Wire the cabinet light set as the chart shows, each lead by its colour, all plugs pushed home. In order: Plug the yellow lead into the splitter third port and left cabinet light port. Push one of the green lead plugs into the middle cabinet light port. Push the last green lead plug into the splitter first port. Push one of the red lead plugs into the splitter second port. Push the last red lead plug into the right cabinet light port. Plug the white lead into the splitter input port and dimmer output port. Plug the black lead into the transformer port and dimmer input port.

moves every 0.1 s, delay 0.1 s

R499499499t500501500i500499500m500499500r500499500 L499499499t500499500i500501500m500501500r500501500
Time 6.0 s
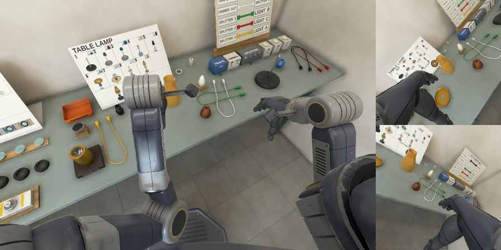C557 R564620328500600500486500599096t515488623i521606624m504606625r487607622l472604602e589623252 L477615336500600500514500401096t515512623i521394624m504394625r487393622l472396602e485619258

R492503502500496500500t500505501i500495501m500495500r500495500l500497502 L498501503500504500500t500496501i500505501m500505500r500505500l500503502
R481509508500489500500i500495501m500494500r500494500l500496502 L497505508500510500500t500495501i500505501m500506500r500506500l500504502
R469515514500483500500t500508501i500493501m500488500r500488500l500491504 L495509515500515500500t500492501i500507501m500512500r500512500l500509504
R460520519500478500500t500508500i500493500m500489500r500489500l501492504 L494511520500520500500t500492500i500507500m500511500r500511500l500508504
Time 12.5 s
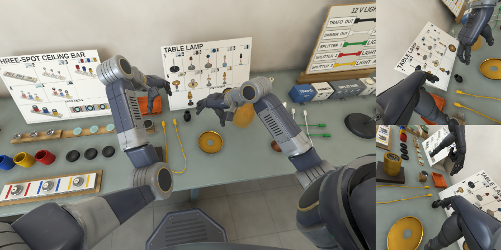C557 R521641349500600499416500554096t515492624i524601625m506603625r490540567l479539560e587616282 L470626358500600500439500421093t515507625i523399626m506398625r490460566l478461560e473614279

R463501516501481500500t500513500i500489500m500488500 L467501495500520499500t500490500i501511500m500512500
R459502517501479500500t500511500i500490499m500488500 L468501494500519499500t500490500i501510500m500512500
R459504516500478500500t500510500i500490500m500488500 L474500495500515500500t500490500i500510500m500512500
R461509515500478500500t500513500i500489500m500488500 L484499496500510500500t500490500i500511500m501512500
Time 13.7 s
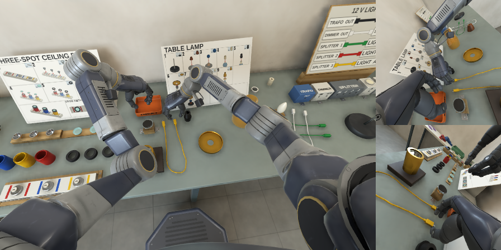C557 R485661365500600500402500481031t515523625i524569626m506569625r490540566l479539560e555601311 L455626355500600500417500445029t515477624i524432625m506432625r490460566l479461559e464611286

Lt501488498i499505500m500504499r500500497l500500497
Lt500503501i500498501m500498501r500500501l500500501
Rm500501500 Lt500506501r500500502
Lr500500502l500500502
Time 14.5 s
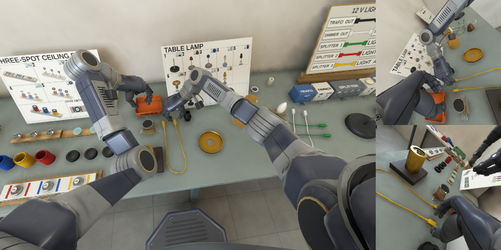C557 R485664363500600500402500479028t515526625i524568626m506568625r490541566l479539560e554603311 L455626355500600500417500444028t515475624i524432625m506432625r490460566l479461559e464611286

R500512494t500504499i500498499m500499499r500499500l500500499
R501508497t500499500i500499500m500499500l500500501
R500504499t500501501i500497501m500497501r500500501l500500501
R500501499t500501501
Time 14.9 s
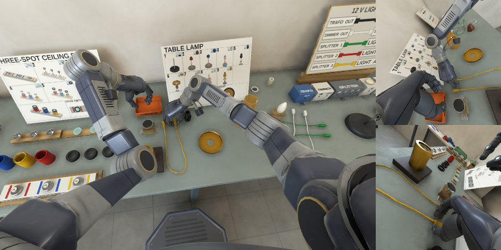C557 R485670361500600500402500479019t515531624i524565625m506566624r490540566l479539559e554604309 L455626355500600500417500444028t515475624i524432625m506432625r490460566l479461559e464611286

Rt500503500i500495500m500495500
Rt500504500i500493500m500495500
Rt500504500i500494500m500495500
Rt500504500i500494500m500495500
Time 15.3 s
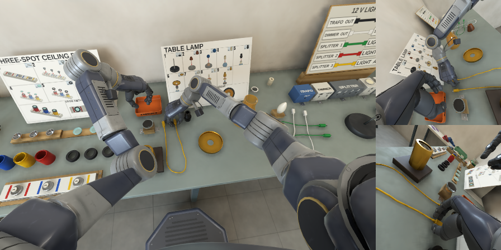C557 R485670361499600500402500479012t515533624i524559626m506561625r490540566l479539560e554604309 L455626355500600500417500444028t515475624i524432625m506432625r490460566l479461559e464611286

Rt500499500i500493500m500500499
Rt500506498i499496498m500497498r500500499
Rt501514496i498492497m499493497r500500497l500500497
Rt502519494i498492496m499490497l501500497
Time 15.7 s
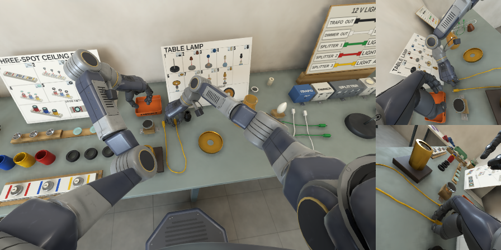C557 R485670361499600500402500479008t515534624i524553626m506559625r490540566l479539559e554604309 L455626355500600500417500444028t515475624i524432625m506432625r490460566l479461559e464611286

R500495499r500500497
R500487499r500500497l501501497
R502477499500502500500
R504466499500504500500r500500497
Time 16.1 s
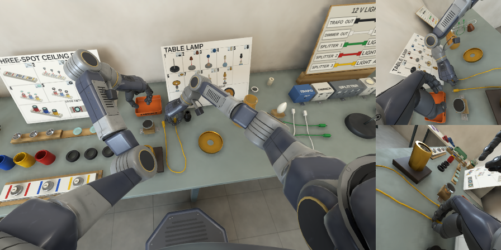C557 R485666361500600500402500479002t517538624i523550624m506559626r490540562l479540556e557604309 L455626355500600500417500444028t515475624i524432625m506432625r490460566l479461559e464611286

R507459499500509500500r500500497l500500498
R510456499499514500500e524493500
R514458500499518500500t499514495r500501497l500500498
R518461501500521500500
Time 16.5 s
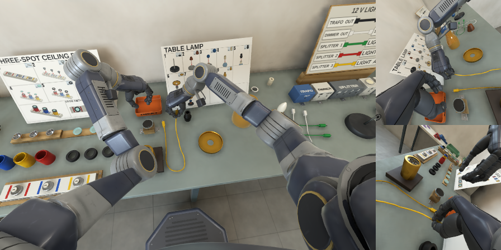C557 R488651361500600500400499492001t518538624i523550624m506559626r490540559l479540553e564603309 L455626355501600500417500444028t515475624i524432625m506432625r490460566l479461559e464611286

R521467501500523500500 L503508501500503501500
R522471501500523500500r499501499l500501499 L509520503500506502500
R521474501499523500500 L514533505499510502500
R521476501499524500500 L519543507499513502500e500503498
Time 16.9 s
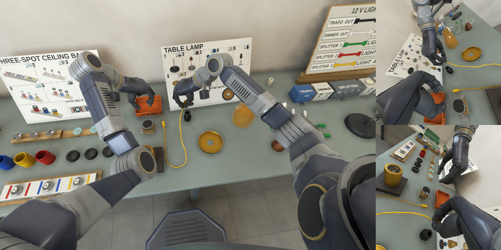C557 R498634363499600501405499530001t518538624i523550624m506559626r490541557l479541552e577603304 L458633356499600499413498450028t515475624i524432625m506432625r490460566l479461559e463613285

R519480501500521499500r500502499l500501499 L521547509499514503500e500501500
R515485500500516499500e511496497 L522548508500515503500e498499502
R509491500500510500500 L518542507500513503500
L514532505500510502500
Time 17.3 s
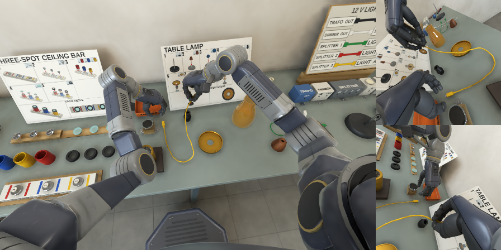C557 R505627363500600500416500554001t518538624i523550624m506559626r490543556l478542551e582602302 L466651360495600498406494468028t515475624i524432626m506432625r490460566l479461559e463613285

R499499499 L508519503501506501500
L503507500
L500501499
L500499498500500500500
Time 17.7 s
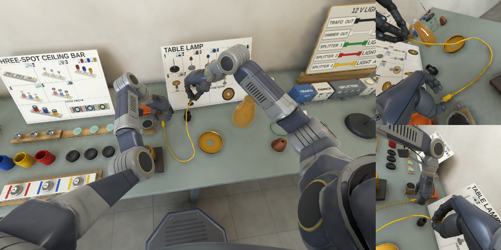C557 R506626363500600500418500557001t518538624i523550624m506559626r490543556l478542551e582602301 L470661362492600499403492478028t515475624i524432626m506432625r490460566l479461559e462612286

hold
R500499499 L500499499
hold
Li500501500m500501500
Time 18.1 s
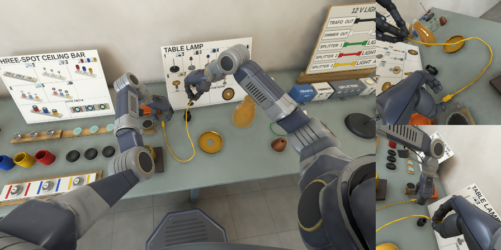C557 R506626363500600500418500557001t518538624i523550624m506559626r490543556l478542551e582602302 L470661362492600498403492478028t515475624i524432626m506432625r490460566l479461559e462612286

L500504495500501500500t500499500
L502513489500503500500t500494499i500503499m500503499r500500499l500500499
L502517489500504500500t500497500i500504500m500504500r499500500l501500500
L500516494t500499500i500501500m500501500
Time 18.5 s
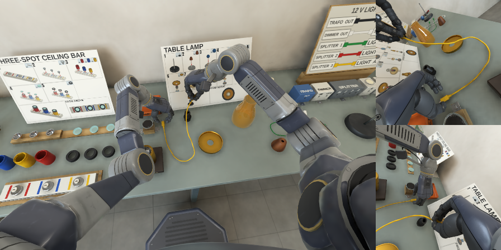C557 R506626363500600500418500557001t518538624i523550624m506559626r490543556l478542551e582602302 L471664360492600498402492480025t515473624i524433625m506433625r490460566l478461559e462613284

L499513498t500495499i500504499m500503499r500500499l500500499
L500508499t499500500i500501500m500501500r501500500l500500501
L500504499t500494499i500503499m500503499r500500499l500500499
Lt500501501i500499501m500500501r500500501l500500501
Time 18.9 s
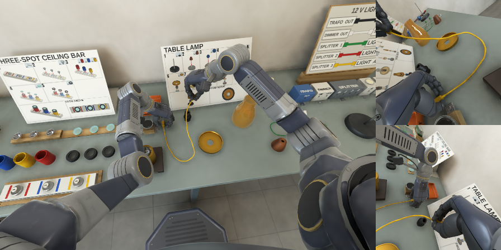C557 R506626363500600500418500557001t518538624i523550624m506559626r490543556l478542551e582602302 L471670359492600499402492482018t515469623i524437625m506437625r490460565l479461559e461614283

Lt500497500i500501500m500501500r499500500l501500500
Lt500500501i500502501m500502501r500500501l500500501
Lt500497500i500504500m500504500
Li500504500m500504500
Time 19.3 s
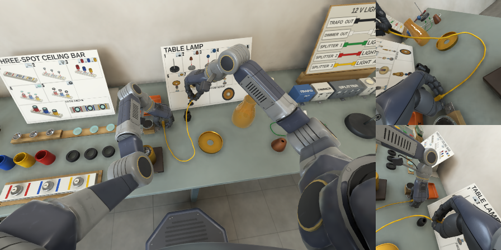C557 R506626363500600500418500557001t518538624i523550624m506559626r490543556l478542551e582602302 L471670359492600499402492482015t515468624i524437625m506438625r490460566l479461559e461614283

Lt500496500i500505500m500505500
Lt500501500i500505500m499500500
Li500505500m500499500
Li500506500
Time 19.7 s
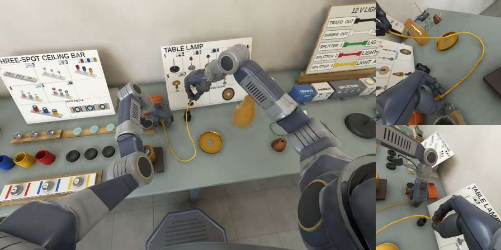C557 R506626363500600500418500557001t518538624i523550624m506559626r490543556l478542551e582602302 L471670359492600499402492482009t515466624i524443626m506441626r490460566l478461560e461614283

Lm500501500
Lt500493499i499502499m500504499r500500499l501500499
Lt501487496i498504497m500506497r500500497l501500497
L500497499t502483495i498505497m500507497
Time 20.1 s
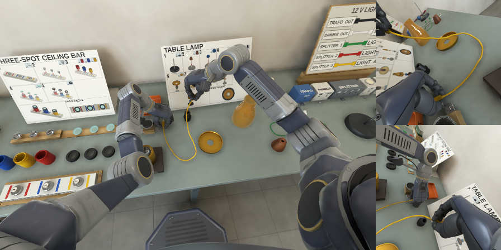C557 R506626363500600500418500557001t518538624i523550624m506559626r490543556l478542551e582602302 L471670359492600499402492482009t515468624i524447626m506441625r490460566l479461560e461614283

L500490499t502484495i499507497m499508497r500500497
L499479499m499508497r500500497l501500497
L499466498
L499455497r500500497
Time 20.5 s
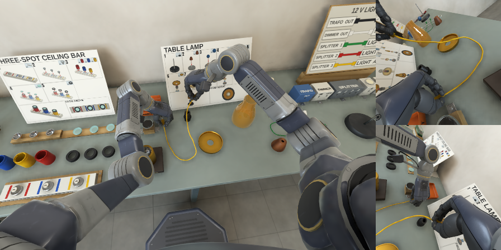C557 R506626363500600500418500557001t518538624i523550624m506559626r490543556l478542551e582602302 L471666358492600499402492482003t517463623i523449624m506441626r490460562l479461556e462614283

L498449496500500499500r500500497l500500498
L497446496e507487511
L497445496e507484514
L497446496r500499498l500499498e505482515
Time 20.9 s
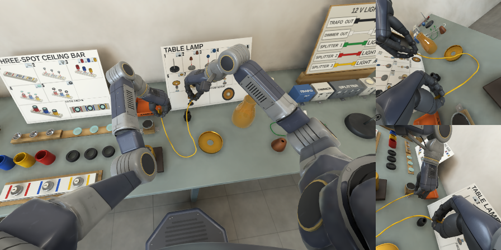C557 R506626363500600500418500557001t518538624i523550624m506559626r490543556l478542551e582602302 L470644358493600499402493481002t517463623i523449624m506441626r490460559l479461554e465611286

L497446496
L497448497500500500500e493483516
L496461500501499500500r499499499l500499499e469496512
L498480498500500499500e454506506
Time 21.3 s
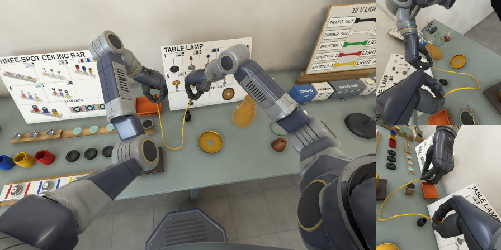C557 R506626363500600500418500557001t518538624i523550624m506559626r490543556l478542551e582602302 L469620356493600500402493482002t517462623i523449624m506441626r491460557l479460552e465604292

L499490495e466504503
L499489496499500499500r500498499l500499500e483497504
L500487498e487494505
L500487498e485494506
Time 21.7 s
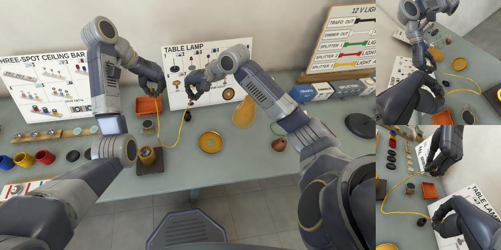C557 R506626363500600500418500557001t518538624i523550624m506559626r490543556l478542551e583602301 L469613356493600499402493482002t517462623i523449624m506441626r490459556l478459551e452605294

L500486498e484494506
L499482498e481491507
L497467497500500499500e471480511
R498497497 L497452496e463468515
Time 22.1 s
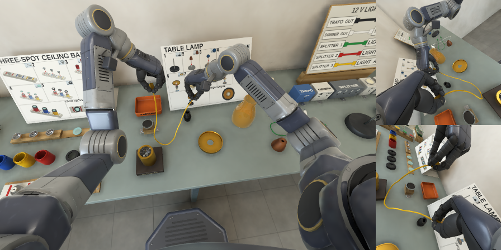C557 R506626363500600500418500557001t518538624i523550624m506559626r490543556l478542551e582602302 L469606355493600499402493481002t517462623i523449624m506441626r490457556l478458551e444602297

R493487493 L495446493e461461515
R488475488 L492448489500500499500e461461510
R483464484 L485454479500500498500e458467502
R479457481 L479463469e454476492
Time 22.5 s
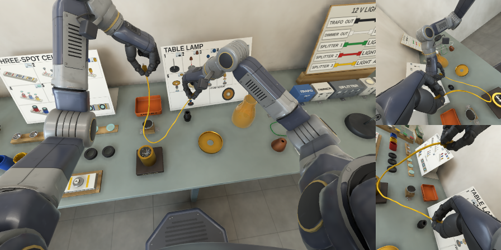C557 R503621361500600500418499557001t518538624i523550624m506559626r490543556l478542551e582600303 L467584353493600499402493481002t517462623i523449624m506441626r490457556l478458551e427587302

R477454479 L473478461500500498500e453489483
R477454478499500500500 L469491456500500497500e453499475
R478455479 L468499455500500497500e454505468
R478454480 L468502455500500497500e455505462
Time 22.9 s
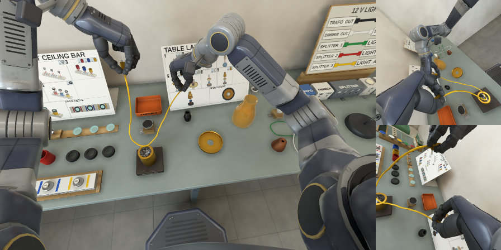C557 R494601353500600500418500557001t518538624i523550624m506559626r490543556l478542551e577590312 L456574337496600500402496481002t517462623i523449624m506441626r490457556l478458551e407581295

R479455480 L468502454e456502457
R480457481 L470502456500501498500e460499454
R484464484 L476502463500501498500e468497457
R489474488 L482501473e477495466
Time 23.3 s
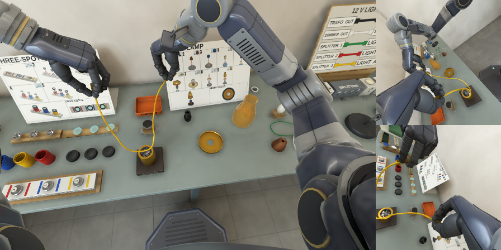C557 R484582344500600500418500557001t518538624i523550624m506559626r490543556l478542551e569576320 L442575318499600500402499481002t517462623i523449624m506441626r490457556l478458551e388581277

R495487494 L492500487500500499500e488497481
R500496499500500500500
L502499500
hold
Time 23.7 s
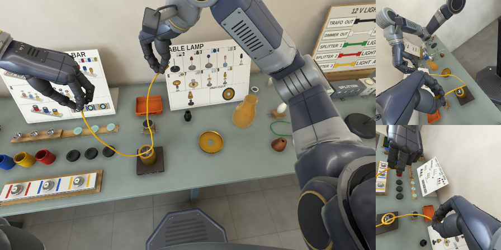C557 R481574342500600500418500557001t518538624i523550624m506559626r490543556l478542551e565570323 L437575311500600500402500481002t517462623i523449624m506441626r490457556l478458551e381580268

hold
hold
R502500497 L501499498
hold
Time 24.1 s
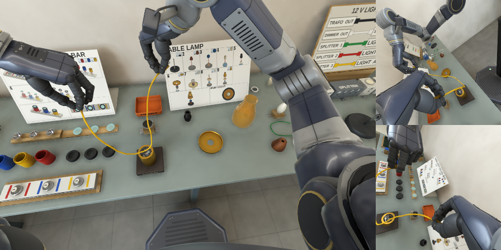C557 R481575341500600500418500557001t518538624i523550624m506559626r490543556l478542551e565570322 L437575311500600500402500481002t517462623i523449624m506441626r490457556l478458551e381580267

L502499499
hold
hold
hold
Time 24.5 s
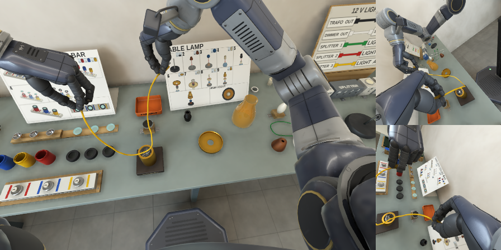C557 R481575341500600500418500557001t518538624i523550624m506559626r490543556l478542551e565571322 L437575311500600500402500481002t517462623i523449624m506441626r490457556l478458551e381580267

hold
B500499500
B500495500
B501489500
B501483500
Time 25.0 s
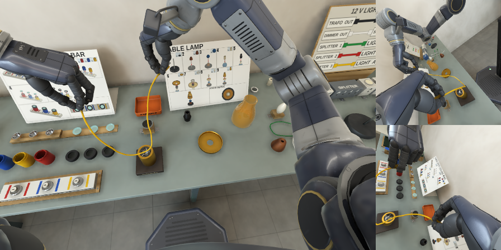C557 R481575341500600500418500557001t518538624i523550624m506559626r490543556l478542551e565571322 L437575311500600500402501481002t517462623i523449624m506441626r490457556l478458551e382580267

B501478500
L504499499 B501474500
B501469500
B501464500
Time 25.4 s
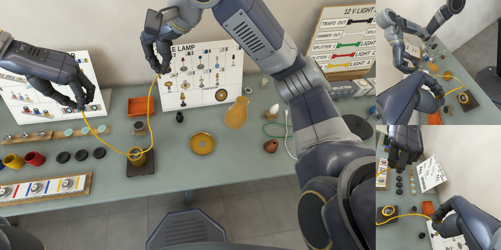C557 R482575341500600500418500557001t518538624i523550624m506559626r490543556l478542551e564571322 L437575311500600500402500481002t517462623i523449624m506441626r490457556l478458551e380580267

B502460500
B502456500
Lt499488496 B502451500
B502447500
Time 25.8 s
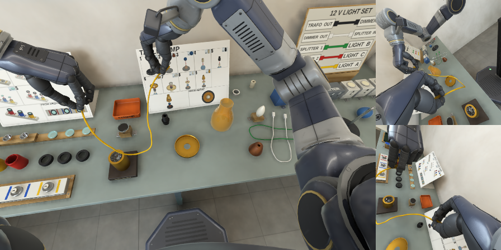C557 R482575341500600500418500557001t518538624i523550624m506559626r490543556l478542551e563571322 L437575311500600500402500481002t517462623i523449624m506441626r490457556l478458551e379580267

B502444500
B502441500
B503437500
B503435500
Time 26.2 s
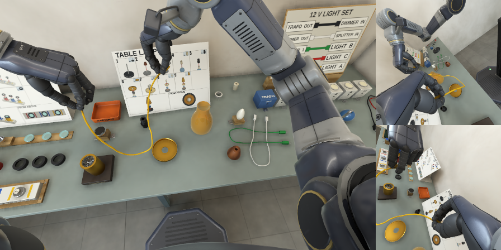C557 R481575341500600500418500557001t518538624i523550624m506559626r490543556l478542551e562571322 L437575311500600500402500481002t517462623i523449624m506441626r490457556l478458551e378580267

B503433500
B503431499
B503429499
B503428500
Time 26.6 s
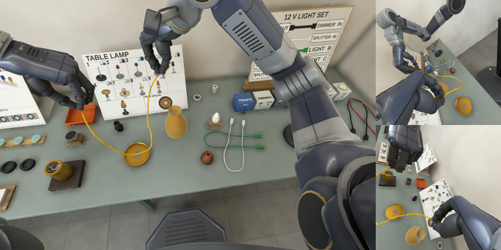C557 R481575341500600500418500557001t518538624i523550624m506559626r490543556l478542551e565571322 L437575311500600500402500481002t517462623i523449624m506441626r490457556l478458551e381580267

B503428500
B503428500
B503427500
B503427500
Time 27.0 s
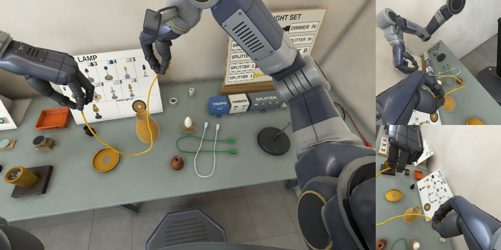C557 R481575341500600500418500557001t518538624i523550624m506559626r490543556l478542551e561571321 L437575311500600500402500481002t517462623i523449624m506441626r490457556l478458551e377580267

B502429500
B502430500
B503431500
B503433500
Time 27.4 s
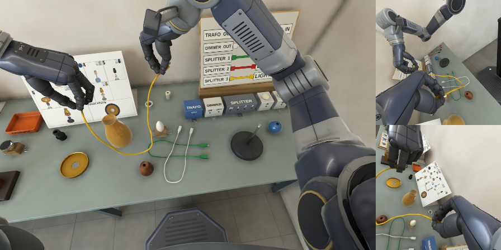C557 R481575341500600500418500557001t518538624i523550624m506559626r490543556l478542551e561571321 L437575311500600500402500481002t517462623i523449624m506441626r490457556l478458551e377580267

B503436500
B503438500
B502441500
B502444500
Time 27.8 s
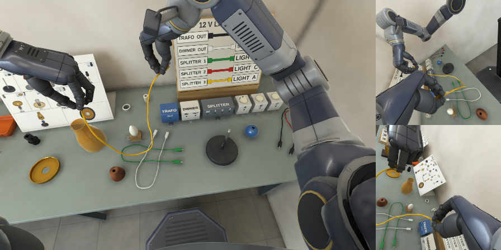C557 R481575341500600500418500557001t518538624i523550624m506559626r490543556l478542551e565571322 L437575311500600500402500481002t517462623i523449624m506441626r490457556l478458551e381580267

B502448500
B502452500
B502456500
B502461500
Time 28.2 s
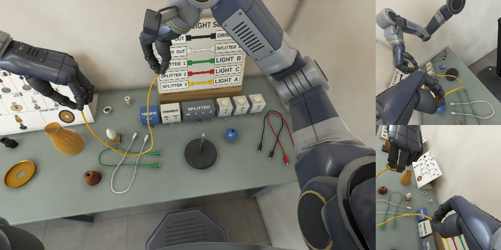C557 R481575341500600500418500557001t518538624i523550624m506559626r490543556l478542551e564571322 L437575311500600500402500481002t517462623i523449624m506441626r490457556l478458551e381580267

B501465500
B501470499
B501474500
B501480500
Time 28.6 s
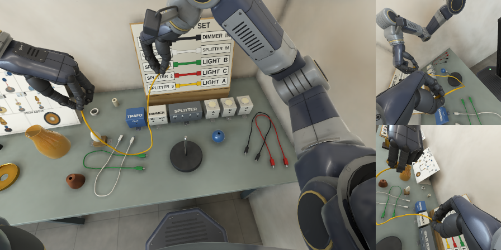C557 R481575341500600500418500557001t518538624i523550624m506559626r490543556l478542551e564571322 L437575311500600500402500481002t517462623i523449624m506441626r490457556l478458551e381580267

B501485500
B500490500
hold
hold
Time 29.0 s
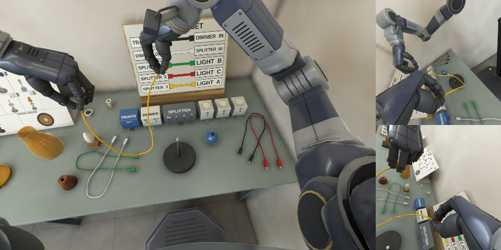C557 R481575341500600500418500557001t518538624i523550624m506559626r490543556l478542551e564571322 L437575311500600500402500481002t517462623i523449624m506441626r490457556l478458551e380580267

hold
hold
hold
hold
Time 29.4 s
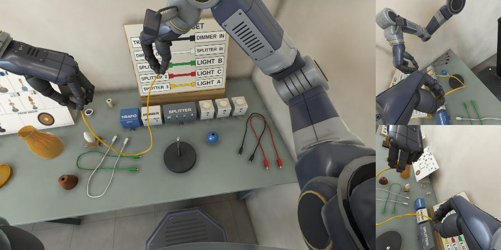C557 R481575341500600500418500557001t518538624i523550624m506559626r490543556l478542551e565571322 L437575311500600500402500481002t517462623i523449624m506441626r490457556l478458551e382580267

hold
hold
hold
R512499503500496500500 L512499506e499490504
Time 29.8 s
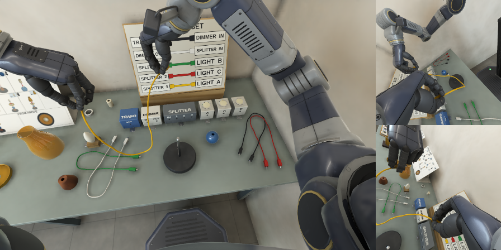C557 R481575341500600500418500557001t518538624i523550624m506559626r490543556l478542551e565571322 L437575311500600500402500481002t517462623i523449624m506441626r490457556l478458551e381580267

R526499508500492500500 L526499515e497476507
R539498512500489500500 L538498522e503471518
R546498514500487500500 L544498526500501500500e512479528
R548498515500485500500 L546498527e521486535
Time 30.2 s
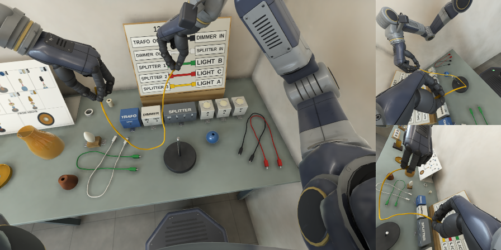C557 R494574345500600500411500546001t518538624i523550624m506559626r490543556l478542551e572573320 L449575319500600500402500482002t517462623i523449624m506441626r490457556l478458551e381571271

R547498515500485500500 L546498527e525488536
R546498515500485500500 L546499527501500500500t498488495e528488535
R546498515500485500500 L545498527e532488534
R546502514501485500500e522492490 L545497527501501500500
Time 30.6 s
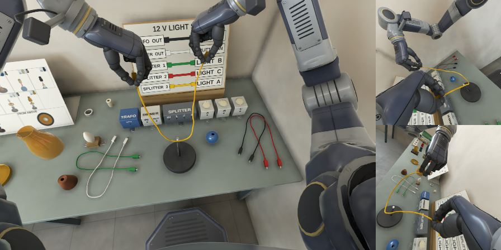C557 R514574352500600500403500524001t518538624i523550624m506559626r490543556l478542551e582576315 L469574331500600500402500483002t517462623i523449624m506441626r490457556l478458551e392565287

R544509514501485500500e524488489 L546499527
R540519513500486499500e519495489 L546501527
R533530510500486499500e511506491 L544506527
R523539507500488500500e505515493 L538518524501501499500
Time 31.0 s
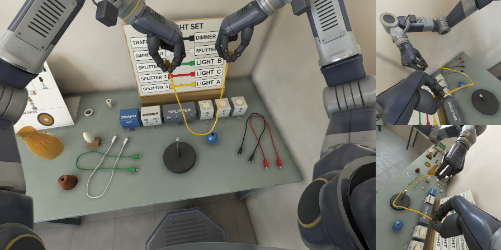C557 R532580359500600500400500503001t518538624i523550624m506559626r490543556l478542551e591573310 L489574343500600500401499484002t517462623i523449624m506441626r490457556l478458551e407560300

R514544504500490500500 L531530520
R508546502501492499500 L521542513
R506545501501493499500 L512549507
R504538501500494499500 L505552503
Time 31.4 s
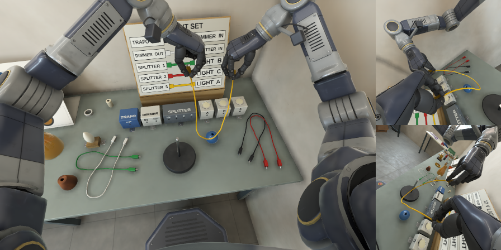C557 R539603361500600500401500486001t518538624i523550624m506559626r490543556l478542551e592584305 L502592352500600500401500485002t517462623i523449624m506441626r490457556l478458551e420568305

R503527500500496500500 L503552500
R501514499 L502552500e500527494
R500503499 L502553501
L502552501500500500500
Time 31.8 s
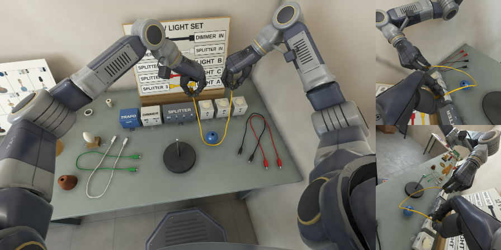C557 R541610361500600500401500483001t518538624i523550624m506559626r490543556l478542551e592588304 L504613353500600500401500485002t517462623i523449624m506441626r490457556l478458551e420578303

L503552500500501500500
R499499499 L503552501e508522494
L502552501e509520494
R499499498500499500500 L502552501e511521493
